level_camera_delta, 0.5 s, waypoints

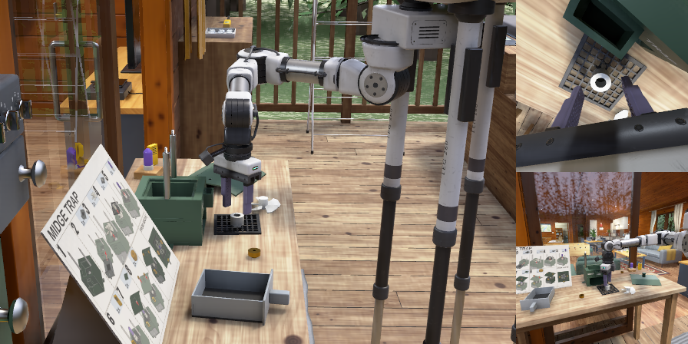R -41 653 1585, 0 100 0, -74 0 67, 55. Base. Camera 1504, 0 34 94, 100 -1 0

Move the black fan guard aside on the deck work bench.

R501524498500500500501 B500500500
